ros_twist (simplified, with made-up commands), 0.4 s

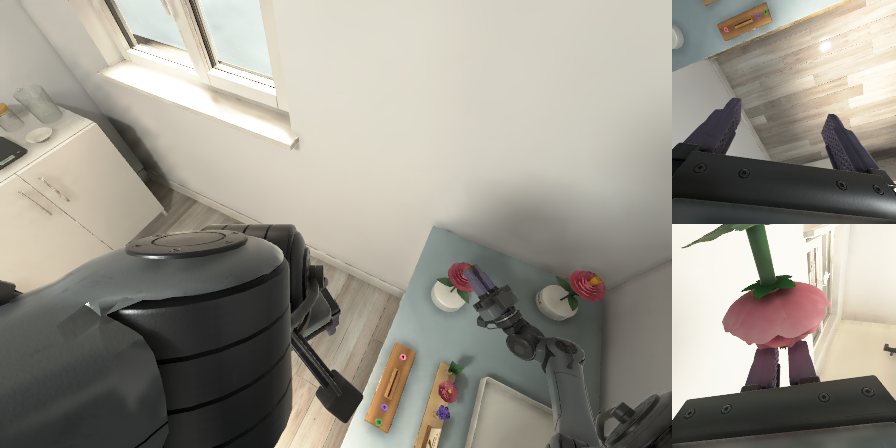R 315 -537 1005, 98 -1 18, 1 100 0, 15. L 319 -34 1364, 0 0 -100, 0 100 0, 94. Base. Camera 220 -38 1756, 47 -30 -83, -53 -85 0

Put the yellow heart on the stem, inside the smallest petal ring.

right_twist: {linear: {x: 0.000, y: 0.000, z: 0.008}, angular: {x: 0.00, y: 0.00, z: 0.00}}
right_gripper: {position: 0.009}
left_twist: {linear: {x: 0.000, y: 0.000, z: 0.000}, angular: {x: 0.00, y: 0.00, z: 0.00}}
left_gripper: {position: 0.094}
cmd_vel: {linear: {x: 0.000, y: 0.000}, angular: {z: 0.000}}
